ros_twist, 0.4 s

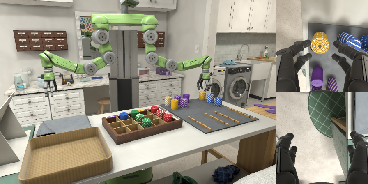R 178 -557 176, 0 0 -100, 100 1 0, 126, tips 18 -74 147, 18 74 147, -18 74 147, -18 -74 147. L 140 687 110, 0 0 -100, 96 26 0, 50, tips 19 34 146, 18 -33 146, -18 -33 146, -18 33 146. Base. Camera 1569 -197 535, -94 19 -27, 20 98 -1

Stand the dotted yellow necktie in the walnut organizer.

right_twist: {linear: {x: 0.001, y: -0.001, z: -0.001}, angular: {x: 0.00, y: 0.00, z: 0.00}}
right_gripper: {position: 0.126}
right_thumb: {thumb_x: 0.000, thumb_y: 0.000, thumb_z: 0.000}
right_index: {index_x: 0.000, index_y: 0.000, index_z: 0.000}
right_middle: {middle_x: 0.000, middle_y: 0.000, middle_z: 0.000}
right_ring: {ring_x: 0.000, ring_y: 0.000, ring_z: 0.000}
left_twist: {linear: {x: -0.010, y: -0.004, z: -0.035}, angular: {x: 0.00, y: 0.00, z: 0.00}}
left_gripper: {position: 0.051}
left_thumb: {thumb_x: 0.000, thumb_y: 0.000, thumb_z: 0.000}
left_index: {index_x: 0.000, index_y: 0.000, index_z: 0.000}
left_middle: {middle_x: 0.000, middle_y: 0.000, middle_z: 0.000}
left_ring: {ring_x: 0.000, ring_y: 0.000, ring_z: 0.000}
cmd_vel: {linear: {x: 0.000, y: 0.000}, angular: {z: 0.000}}
